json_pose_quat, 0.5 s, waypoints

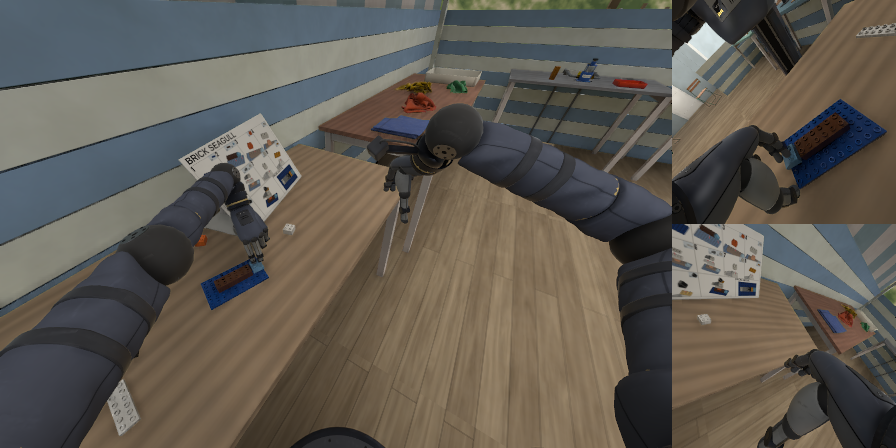R 546 -196 242, 0 0 -100, 100 0 0, 96, tips 15 -12 123, 21 106 124, 4 106 125, -13 107 122, -28 104 102. L 606 180 45, 1 2 -100, 86 50 2, 40, tips 15 -20 125, 23 -75 126, 7 -75 126, -10 -40 66, -21 -39 60. Base. Camera 131 -11 561, 74 -8 -67, -11 -99 0
{"right": {"position": [0.546, -0.196, 0.242], "rotation": [0.000, 0.707, 0.707, 0.001], "gripper": 0.096, "thumb": [0.015, -0.012, 0.123], "index": [0.021, 0.106, 0.124], "middle": [0.004, 0.106, 0.125], "ring": [-0.013, 0.107, 0.122], "little": [-0.028, 0.104, 0.102]}, "left": {"position": [0.606, 0.180, 0.045], "rotation": [0.002, 0.499, 0.867, 0.011], "gripper": 0.040, "thumb": [0.015, -0.020, 0.125], "index": [0.023, -0.075, 0.126], "middle": [0.007, -0.075, 0.126], "ring": [-0.010, -0.040, 0.066], "little": [-0.021, -0.039, 0.060]}, "base": [0.000, 0.000, 0.000]}

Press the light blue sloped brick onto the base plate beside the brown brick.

{"right": {"position": [0.547, -0.196, 0.242], "rotation": [0.000, 0.707, 0.707, 0.000]}, "left": {"position": [0.611, 0.183, 0.051], "rotation": [0.009, 0.498, 0.867, 0.017], "gripper": 0.049, "thumb": [0.015, -0.018, 0.125], "index": [0.025, -0.086, 0.127], "middle": [0.007, -0.077, 0.126], "ring": [-0.010, -0.040, 0.065]}}
